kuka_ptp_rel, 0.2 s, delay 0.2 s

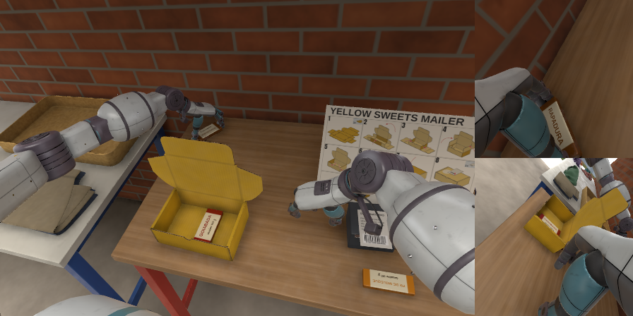R joints 83 80 -69 116 110 -55 -69, 575 -336 157, 22 0 -98, 1 100 0, 45, tips 22 13 154, 21 103 155, 9 54 93. L joints 93 23 -75 47 77 -43 -19, 999 161 19, 7 8 -99, -80 60 -1, 112, tips 21 10 153, 30 -122 155, 6 -122 155. Torso joints 472. Base. Camera 103 -375 835, 65 31 -69, 31 -94 -12

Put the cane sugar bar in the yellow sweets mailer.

L: PTP_REL {A1 0.29, A2 0.29, A3 0.03, A4 0.64, A5 -0.21, A6 -0.42, A7 0.49}
L: GRIP(95.9)
